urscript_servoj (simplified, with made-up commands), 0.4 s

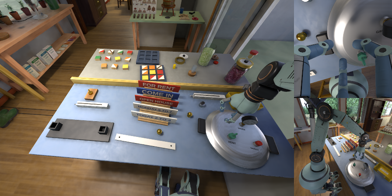R joints 14 4 111 4 53 119, 391 -91 132, 1 1 -100, -71 -71 -1, 42, tips 0 -29 147, 26 15 146, -25 14 146. Torso joints 144. Base. Head 15 54. Camera 55 229 604, 57 15 -81, 26 -97 0
servoj([0.2364, 0.0744, 1.9427, 0.0672, 0.9257, 2.0840])
rq_move(179)
set_thumb([0.000, -0.029, 0.147])
set_index([0.026, 0.015, 0.146])
set_middle([-0.025, 0.014, 0.146])
set_torso([0.144])
set_base([0.000, 0.000, 0.0000])
set_head([0.2625, 0.9428])

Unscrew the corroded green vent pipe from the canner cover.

servoj([0.3810, -0.0312, 2.1119, 0.1018, 0.8757, 2.1649])
